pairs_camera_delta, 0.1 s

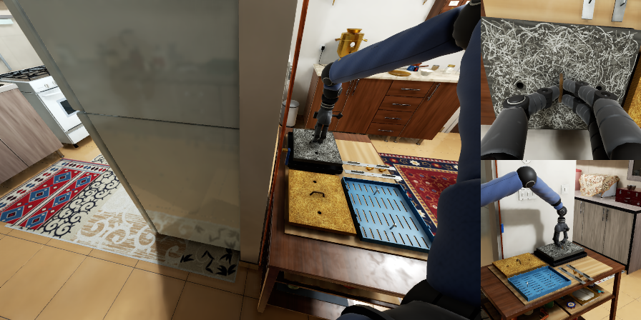R 423 -118 978, 0 77 63, -21 62 -76, 3, tips 0 -13 176, 15 12 178, -15 12 178. Base. Camera 654, 0 -77 -64

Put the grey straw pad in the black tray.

position x=+1 y=-1 z=+2 rotation rx=+0.5 ry=+0.0 rz=+0.0 grip=-3 thumb thumb_x=+0 thumb_y=+13 thumb_z=-6 index index_x=+0 index_y=-10 index_z=-4 middle middle_x=+0 middle_y=-10 middle_z=-4
